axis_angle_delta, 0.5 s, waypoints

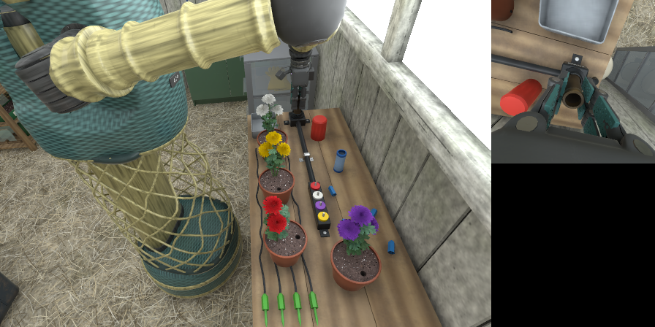R 539 243 94, 0 1 -100, -21 98 1, 26. Camera 610 -649 657, -23 67 -70, 97 24 -9

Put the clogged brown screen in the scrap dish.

position: -1.4 -0.6 5.8; rotation: 0.04 0.04 1.00 0.5; gripper: 2.1
